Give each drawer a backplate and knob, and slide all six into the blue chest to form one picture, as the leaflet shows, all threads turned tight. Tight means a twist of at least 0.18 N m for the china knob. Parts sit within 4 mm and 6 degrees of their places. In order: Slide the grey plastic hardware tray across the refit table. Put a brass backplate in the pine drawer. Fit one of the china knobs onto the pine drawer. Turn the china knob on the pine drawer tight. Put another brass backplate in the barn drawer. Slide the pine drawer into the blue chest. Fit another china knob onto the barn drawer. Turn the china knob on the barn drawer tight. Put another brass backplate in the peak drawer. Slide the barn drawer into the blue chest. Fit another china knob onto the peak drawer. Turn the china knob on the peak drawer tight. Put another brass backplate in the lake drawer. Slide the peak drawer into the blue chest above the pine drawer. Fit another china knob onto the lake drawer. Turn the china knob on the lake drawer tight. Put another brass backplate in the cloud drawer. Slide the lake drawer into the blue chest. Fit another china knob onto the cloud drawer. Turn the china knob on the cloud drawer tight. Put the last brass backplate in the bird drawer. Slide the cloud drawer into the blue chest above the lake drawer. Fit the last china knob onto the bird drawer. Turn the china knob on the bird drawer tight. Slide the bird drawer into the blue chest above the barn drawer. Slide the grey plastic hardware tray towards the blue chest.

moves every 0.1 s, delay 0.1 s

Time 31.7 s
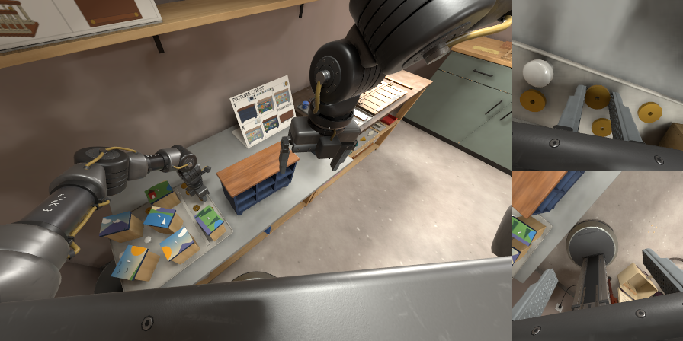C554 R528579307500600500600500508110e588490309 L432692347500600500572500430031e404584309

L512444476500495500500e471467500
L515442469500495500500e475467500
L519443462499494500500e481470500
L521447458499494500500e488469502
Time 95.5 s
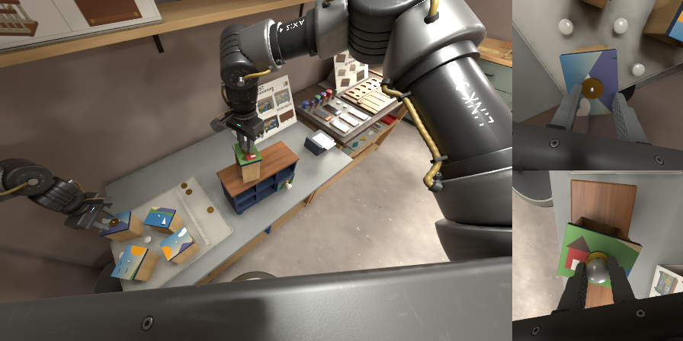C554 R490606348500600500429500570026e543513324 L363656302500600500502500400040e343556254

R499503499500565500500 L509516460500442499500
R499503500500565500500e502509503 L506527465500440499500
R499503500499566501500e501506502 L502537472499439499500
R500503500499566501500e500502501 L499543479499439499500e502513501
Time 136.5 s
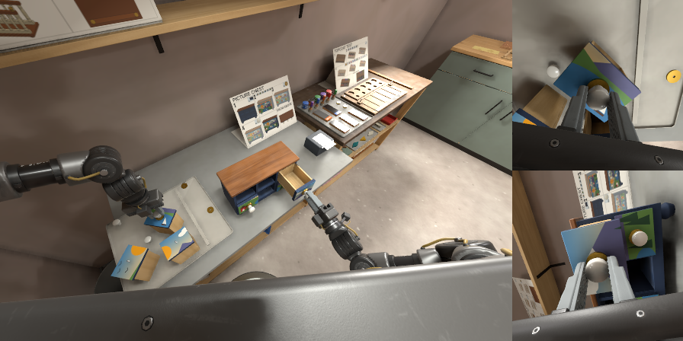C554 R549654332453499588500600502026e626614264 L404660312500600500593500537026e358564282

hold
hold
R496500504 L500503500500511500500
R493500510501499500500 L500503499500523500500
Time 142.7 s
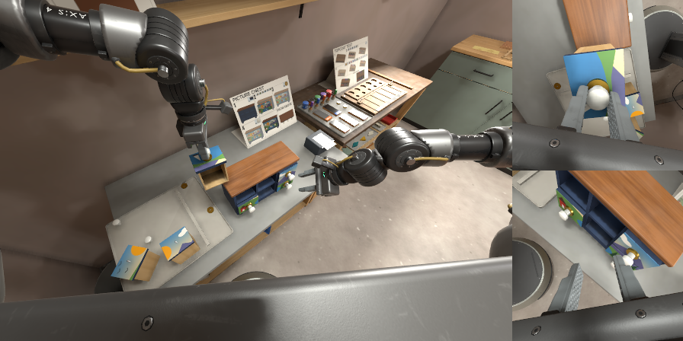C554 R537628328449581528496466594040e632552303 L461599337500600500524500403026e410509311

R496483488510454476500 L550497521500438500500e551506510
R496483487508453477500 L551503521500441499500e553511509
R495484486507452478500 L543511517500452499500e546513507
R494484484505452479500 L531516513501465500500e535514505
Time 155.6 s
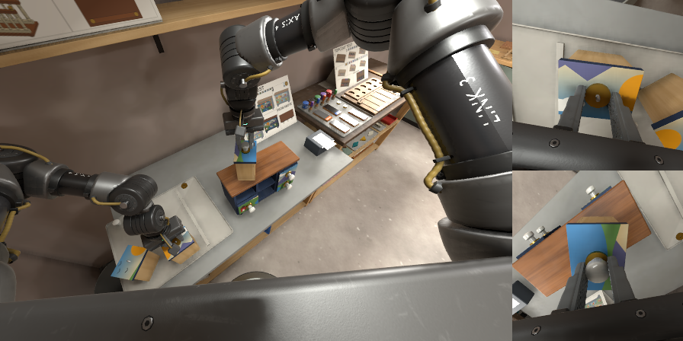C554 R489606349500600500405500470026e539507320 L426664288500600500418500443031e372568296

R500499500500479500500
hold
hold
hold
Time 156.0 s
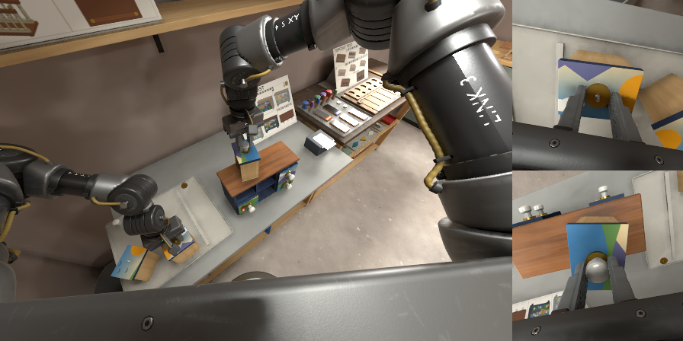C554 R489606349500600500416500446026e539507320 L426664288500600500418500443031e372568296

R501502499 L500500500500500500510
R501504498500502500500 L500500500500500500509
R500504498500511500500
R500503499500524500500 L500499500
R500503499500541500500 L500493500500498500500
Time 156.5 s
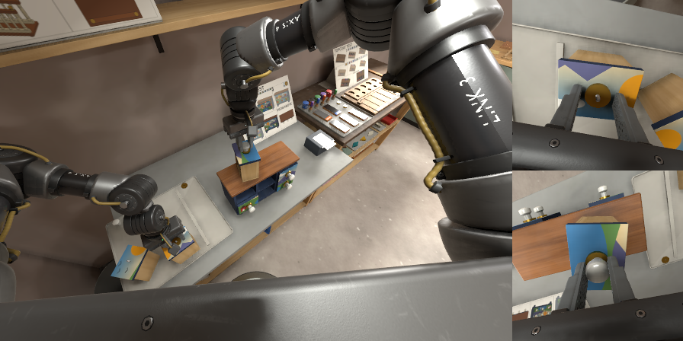C554 R489606349500600500413500451026e539507321 L426664288500600500418500443040e372568296

R500503499500555500500 L499486500500494500500
R500503499500562500500 L494477501500486500500
R500503499500565501500 L486473503500477500500
R499503499500565501500e506516508 L470479506500464500500
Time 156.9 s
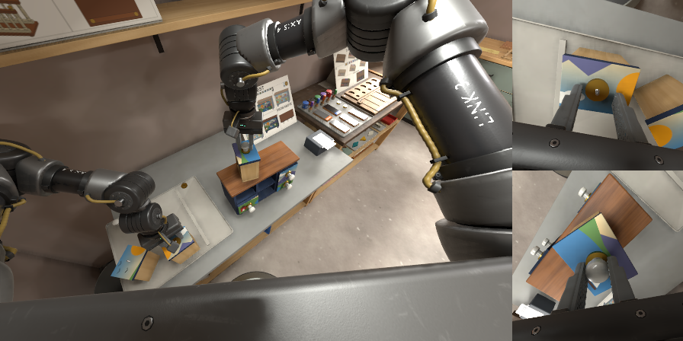C554 R489606349500600501401500514026e541512323 L426659288500600500423500437040e371564296

R499503498499565501500 L457491508500454500500
R498503498499565501500 L450505509500447500500e463489456
R498503499499565501500e502509503 L450515510500444500500e470498457
R499503500500565500500e499502500 L455523509500443500500e477505463
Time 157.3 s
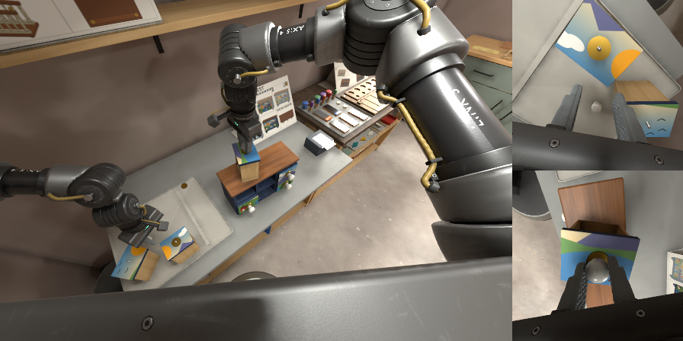C554 R489607349500600501447500585026e544518326 L411655291500600500470500405040e357557284

R500503500500565500500e499501500 L459528508500443500500
R500503500500566500500e500501500 L461536507500443500500
R500503500500565500500e501503501 L464542507500445500500
R500503500500565500500e500501500 L470545506500451500500
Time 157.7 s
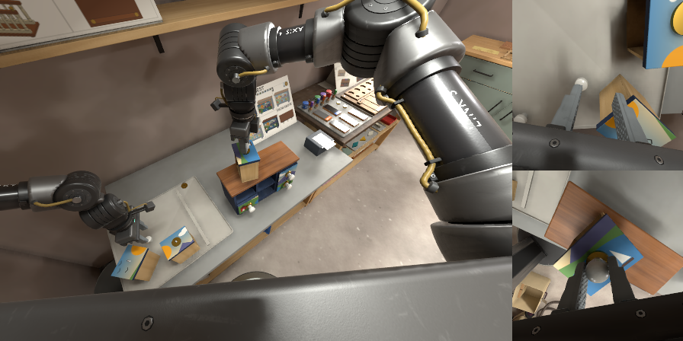C554 R489607349500600500531500595026e543518326 L394665294500600500545500411040e350560271

R500503500500563501500 L478544504500461500500
R500503500500552501500 L488535502500475500500
R500503501500538501500e502508503 L496523501500488501500
R500503501500521500500 L500511501501496500500
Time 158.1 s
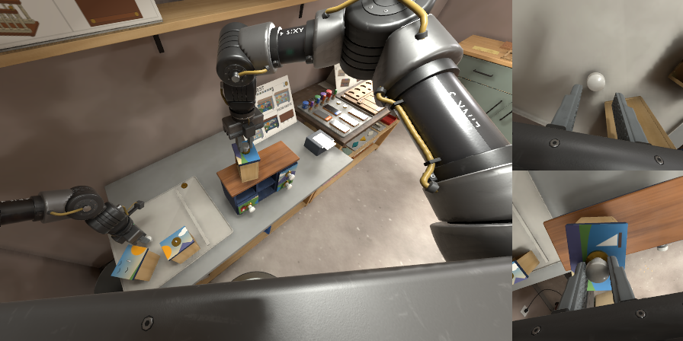C554 R489607349500600501590499544026e544520327 L385682296500600500586500448040e351569268

R501503500499509500500
hold
hold
hold
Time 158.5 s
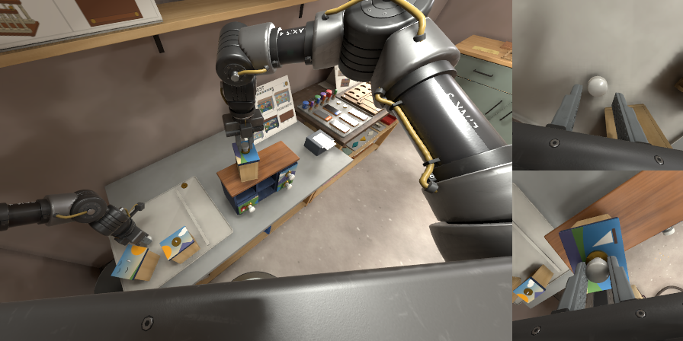C554 R489607349500600501596500527026e544520327 L385685296500600500587500451040e351571269

hold
L501499501
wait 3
R500493499500501501500 L501501502
R502483498499500503500 L501504503
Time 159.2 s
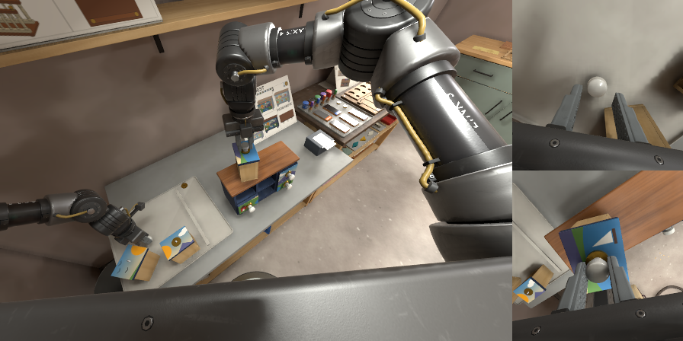C554 R489607349500600500596500526026e544520327 L385685296500600500587500451040e351570269

R510473495498499506500 L501508503
R522470489497498509500 L501512501
R538481481496497514500 L501513499
R552497473494496518500e598514501 L501512498499500501500
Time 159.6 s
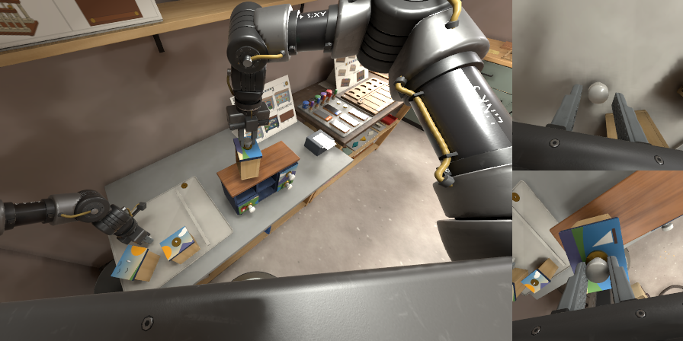C554 R493598347493600498596507527026e554516327 L386688297500600500587500451040e353572270

R558513469492498522500e611533494 L501508500
R556523469492502524500e610547483 L502504501500500500460
R550531469492507525500e605558471 L500502500
R543534469493511526500e597561457
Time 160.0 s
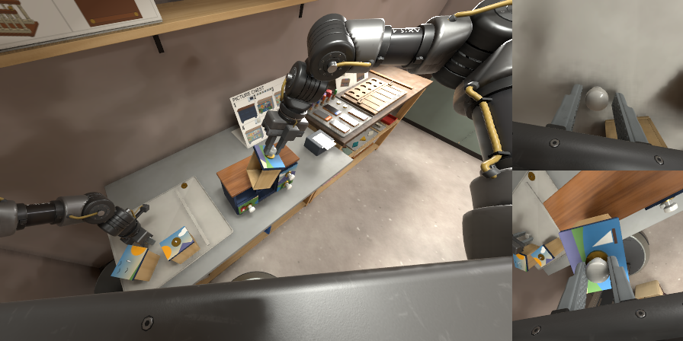C554 R512601337466594490590535527026e594527325 L385691297500600500587500451040e354575271

R536535470494514526500e586560446
R531537472495517525500
R526538476497519524500
R522540478499520523500 L501499500
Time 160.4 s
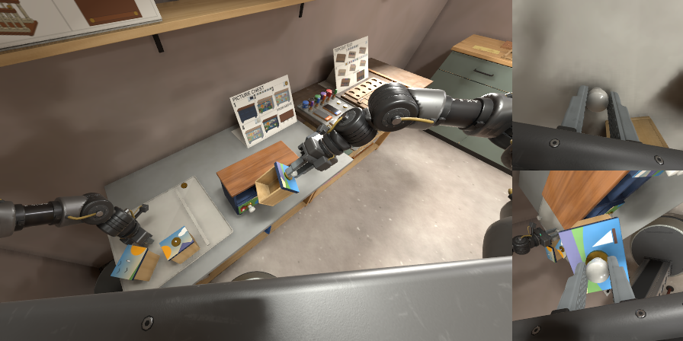C554 R527615326435576492575565509026e629550307 L385691297500600500587500451026e353575271

R518539481501522522500 L501493500
R515539482502523521500 L501484500
R512538484503523519500 L507469501
R510539485504524518500 L516455501e495475503
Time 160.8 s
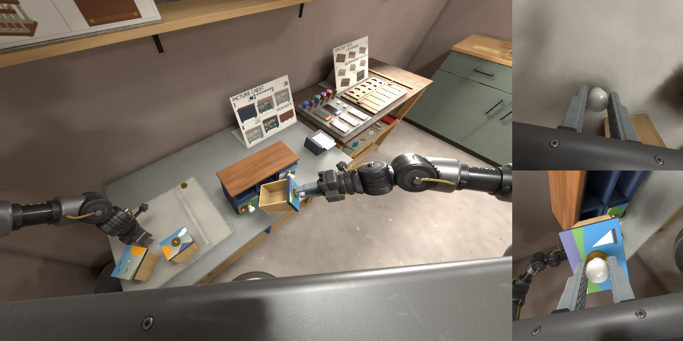C554 R534630318416553514552585490026e644567282 L385689297500600500587500451026e352573270

R509540487506524517500 L527446502
R507542487507524515500 L536443501
R505544488508524514500e477563479 L543445499
R501545488509525513500e468570477 L547449496499499501500
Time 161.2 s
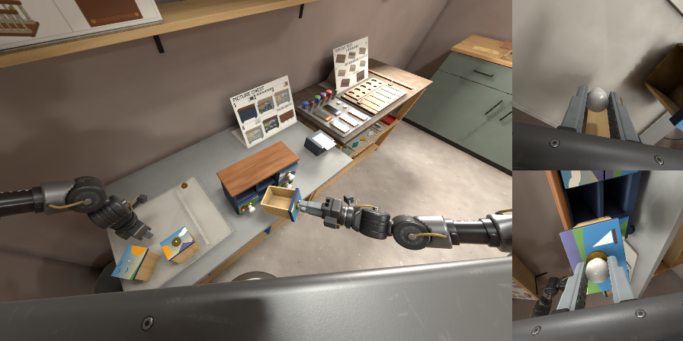C554 R538645313416531544527595484026e645584270 L395670297500600501587500451026e351564272

R496549489510524512500 L551457490499493500500
R492551491511524512500 L555467484499486500500
R485548499511521510500 L553485479499478500500e540499549
R480541507510517508500 L546501478500474500500e548501549
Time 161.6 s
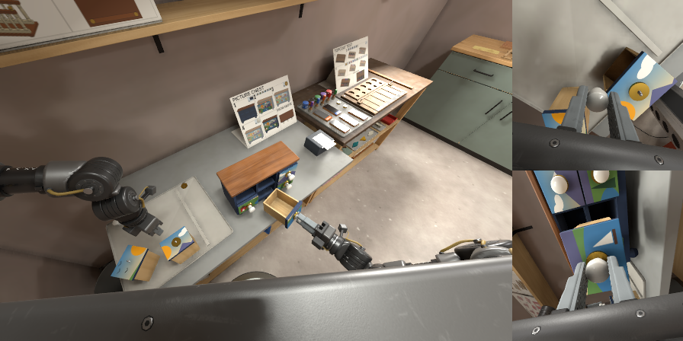C554 R538663310431511572507599491026e629611259 L414652294500600500591500459026e359558286

R479525514507511505500 L529513484500480500500e535507532
R482512515 L513516492499489500500e517512513
R489502511501502501500 L503512497499496499500e502509500
Le499503498
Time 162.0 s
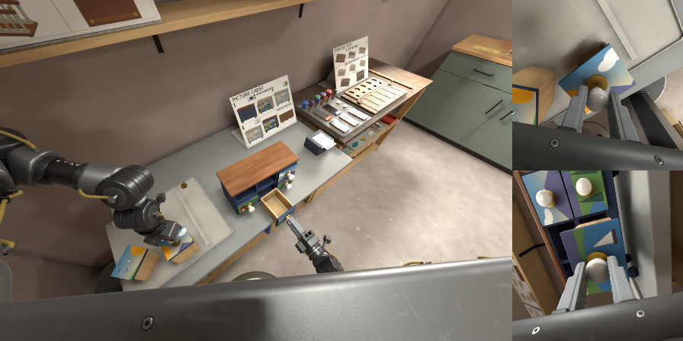C554 R531674313444499583498600501026e610628252 L427655288499600500599501484026e373561299

R498499500501500501500
hold
hold
hold
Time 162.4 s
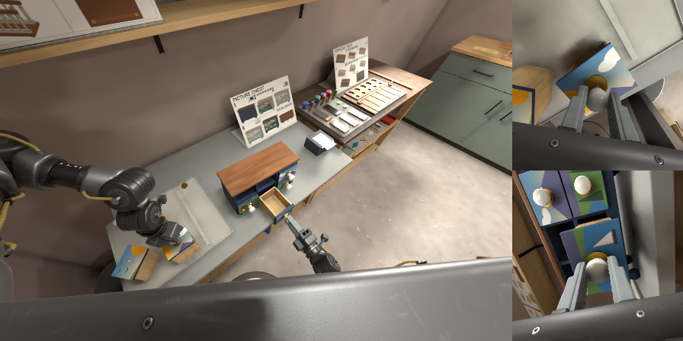C554 R531675315444498583498600501026e609629253 L427656288500600500599500485026e373562299

hold
L499500500
L499500499
hold
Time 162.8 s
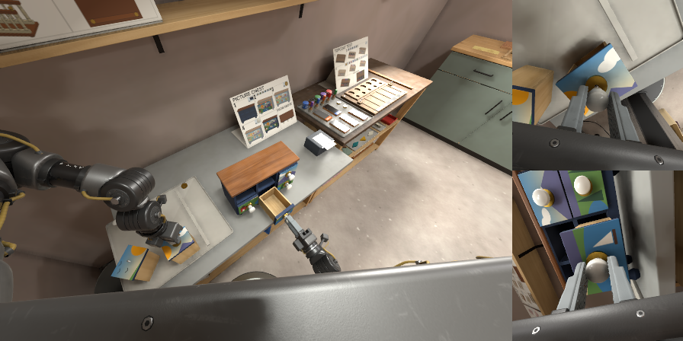C554 R530675315444498583498600501026e609629253 L427656288500600500599500485026e373561299

hold
hold
R499498500500502500500 L499501501
R498497500500504500500 L499502502
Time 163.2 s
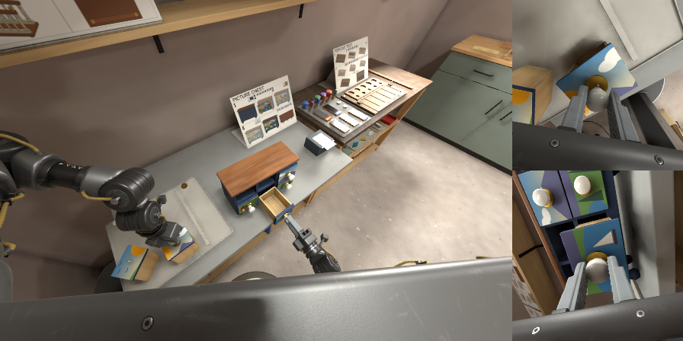C554 R530675315444498583498600501026e609629253 L427656288500600500599500485026e372562299

R498496501500505500500 L500503502
R499496501500504500500 L500504501
R499497502500503500500 L500505500
R498499503 L500505500
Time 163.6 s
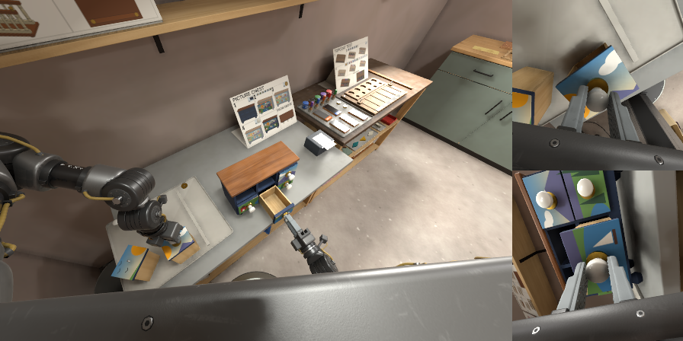C554 R530673315449499586498600500026e607630252 L427658288500600500599500485026e372562298

R498499504 L500506500
R498499504 L500506500
R497499504
R496500504
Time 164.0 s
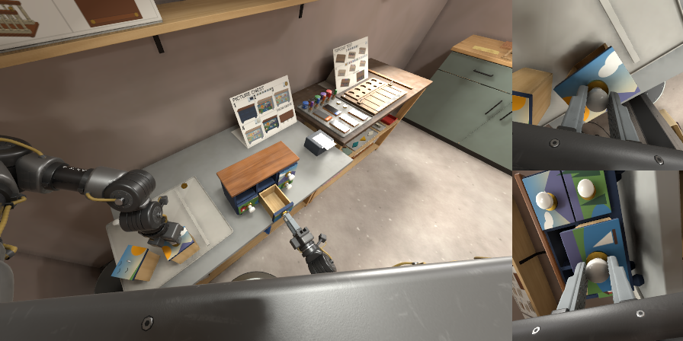C554 R529673317450499586498600500026e606630252 L426659288500600500599500485026e372564298

R496500505
R497499504
R498499503
hold
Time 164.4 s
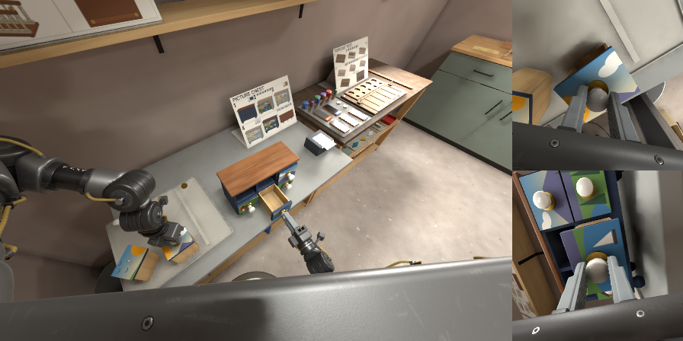C554 R528673318450499586498600500026e605631253 L426659288500600500599500485026e372564298

hold
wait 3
R501499500
hold
hold
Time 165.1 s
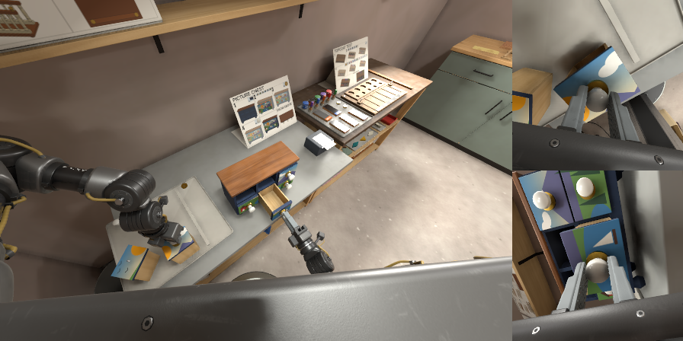C554 R528673318450499586498600500026e605631253 L426659288500600500599500485026e372564298

hold
R495500507 L500503500500510500500
R490500514500499500500 L501503499500522500500
R484499524500498500500e490501520 L501503499500539500500
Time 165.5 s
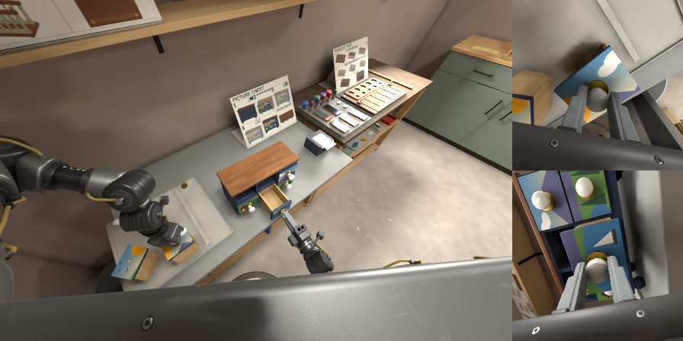C554 R527673320450499586498600500026e605631254 L426659289500600500597500477026e372564298

R480499530500497500500 L501503499500552500500
R477499534500497500500 L501503499500559500500
R476499533500497500500 L501503499500562500500e503502502
R480499528500497500500 L501503498500563500500
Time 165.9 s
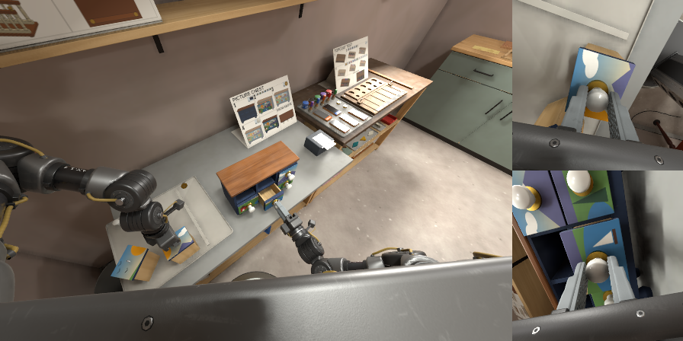C554 R519673331447499585499600500026e600631261 L427659288500600499561500421026e372565298

R485499521500497500500 L500503498500562500500
R490499514 L500503498500562500500
R493500509500499501500 L500503498500563500500e498504499
R497500504496499507500 L499503498500563499500
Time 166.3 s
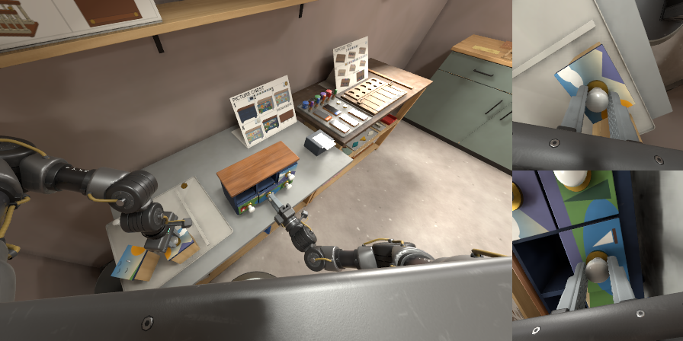C554 R513673339444500583499600499026e595631267 L427659287499600500482500402026e373565298

R499500501490499515500 L499503498500562499500e499501498
R499500501482500527500e502500495 L499503499500562500500
R499500501476500535500 L499503499500563500500
R499500501477500533500e502505482 L498503499500563500500
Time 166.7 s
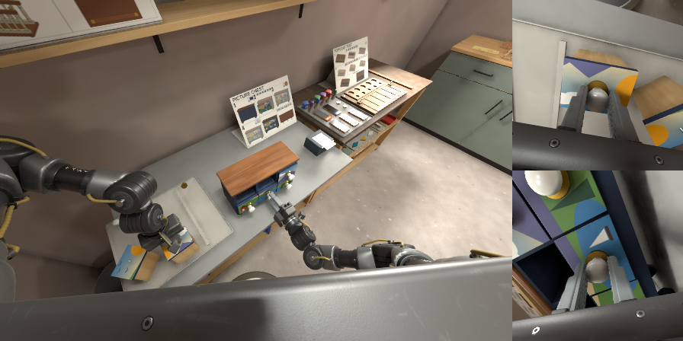C554 R513673340444499583474595484026e594632267 L427659287499600500415499447026e373565298

R499500501483500524500e502506478 L498503500500563499500
R500499501490500514500 L498503500499563500500
L499503500499562500500
L499503501499563500500e498501499
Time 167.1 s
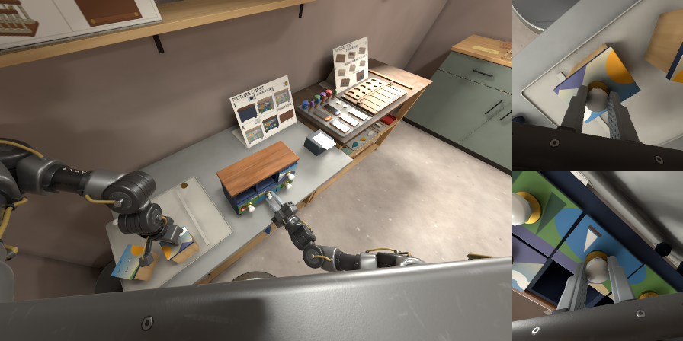C554 R513673340444500583450579466027e595634261 L426659287499600500404499527026e372565298

L499503501499563500500
L499503501500563500500
L499503501500562500500e500503498
L500503501499563500500
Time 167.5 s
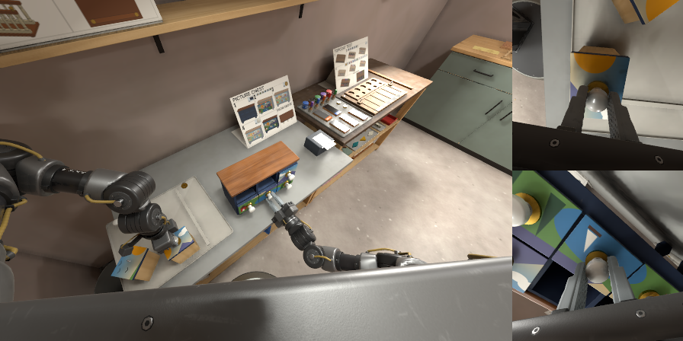C554 R513673340444500583449579466026e595634260 L426659288499600500456499590026e371566297

L500503501499563500500e500501500
L500503501499562500500
L501503501499562500500
L501503501499562500500e501501501
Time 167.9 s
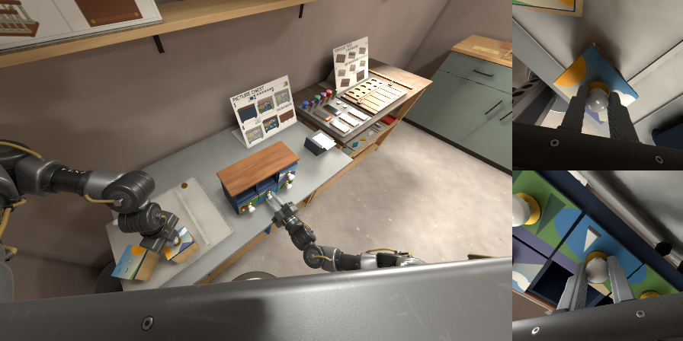C554 R513673340444500583449579466026e595634260 L426659288500600500537500593026e371565297

L501503501499560500500
L501503500499549500500
L501503500499536500500
L500503500499520500500
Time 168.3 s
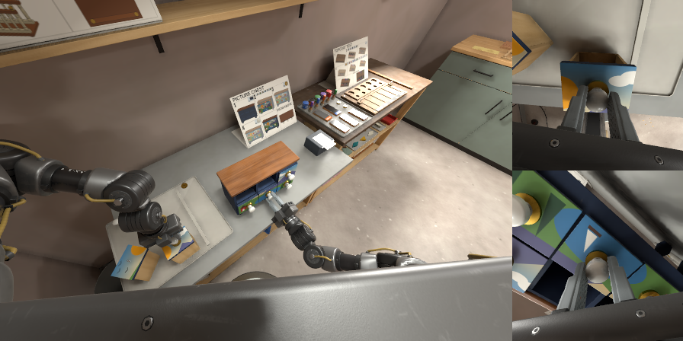C554 R513673340444500583449579466026e595634260 L426659288500600500589500545026e371565297

hold
R500500500500500501500 L500503500500502501500
hold
hold
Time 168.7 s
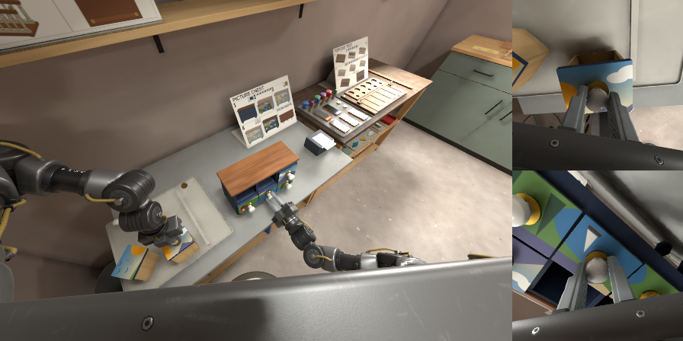C554 R513673340444500583449579466026e595634260 L426659288500600500594500534026e371566297

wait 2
R500500500500500500511e499501496 L500502500
Re499502494 L500499500500499500500
L500493500500496500500
R500500500501500499500 L501483502500489500500
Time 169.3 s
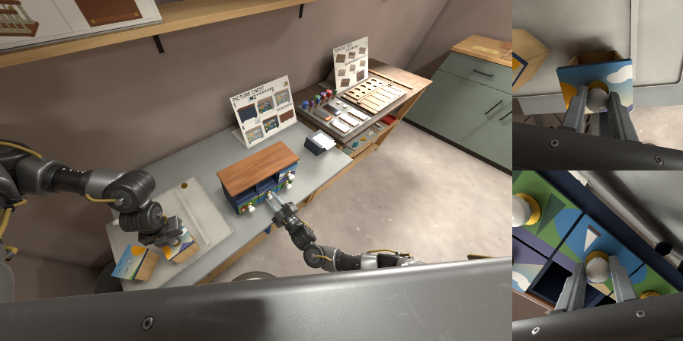C554 R513673340444500583449579466037e595634259 L426659288500600500594500534026e371566297

R500500500506500492500 L505468511500474500500e506470511
R500500499513500481500 L509458520500458500500e511457515
R500500499522500467500 L512454526500446500500
R501500500529500456500e501498507 L513456528500440500500e515449513
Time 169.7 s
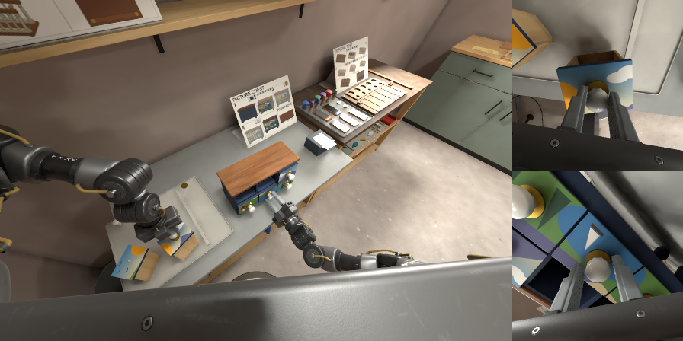C554 R513673340444500583459587472037e595634260 L428649292500600500578500562026e373556300

R500500501534500450500e500497511 L513459528500436500500e516450511
R500500500534500450500 L513462527500435500500e515457507
R500500500528501459500 L513466525500436500500e512466504
R500500500520501470463 L514468525500436500500e512471503
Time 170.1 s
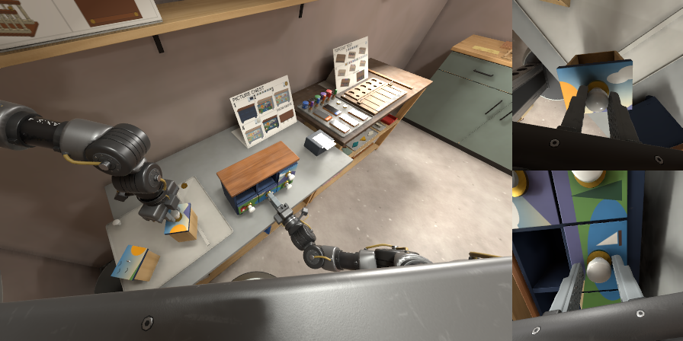C554 R513673340444500583519597513037e595633264 L433633303500600500507500600026e379537304

R500500500510500484500 L515470524501436500500e515475504
R501500500504500493500 L515471523501436500500e513477503
L516472523501436500500e516480504
L517473522500436500500e518479504
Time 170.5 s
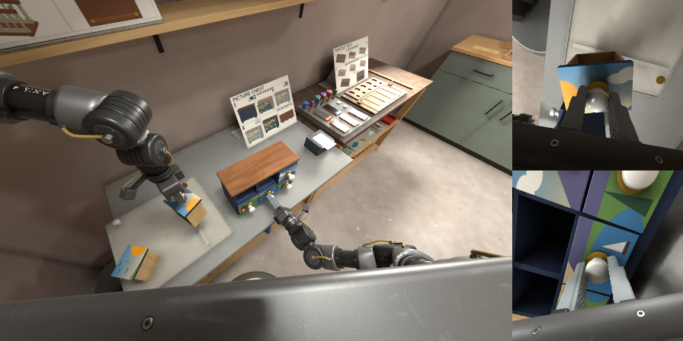C554 R513673340444500583544585530027e595632266 L438621312500600500428500570026e384527305

L518474522500436500500e522472503
L519476522500436500500e522474503
L521476522501436500500e521482504
R500499499500500501500 L522477522501436500500e521489506
